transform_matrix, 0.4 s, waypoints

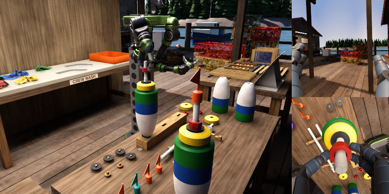R 533 -757 471, -1 -1 -100, -95 30 1, 32, tips 0 -25 145, 12 25 146, -12 23 146. L 178 439 312, -39 84 38, 88 46 -12, 126, tips 0 75 145, 12 -74 147, -12 -74 147. Base. Camera 1255 -1664 726, -59 73 -34, 78 62 -1
right matrix: -0.299 -0.954 -0.013 0.533 -0.954 0.300 -0.009 -0.757 0.012 0.010 -1.000 0.471; gripper: 0.032; thumb: 0.000 -0.025 0.145; index: 0.012 0.025 0.146; middle: -0.012 0.023 0.146
left matrix: 0.279 0.877 -0.391 0.178 -0.288 0.464 0.838 0.439 0.916 -0.121 0.382 0.312; gripper: 0.126; thumb: 0.000 0.075 0.145; index: 0.012 -0.074 0.147; middle: -0.012 -0.074 0.147
base: 0.000 0.000 0.000

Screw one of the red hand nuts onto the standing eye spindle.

right matrix: -0.300 -0.954 -0.013 0.533 -0.954 0.300 -0.008 -0.757 0.012 0.010 -1.000 0.428; gripper: 0.018; thumb: 0.000 -0.016 0.142; index: 0.012 0.016 0.145; middle: -0.012 0.015 0.144
left matrix: 0.279 0.877 -0.391 0.178 -0.288 0.464 0.838 0.440 0.916 -0.121 0.382 0.312
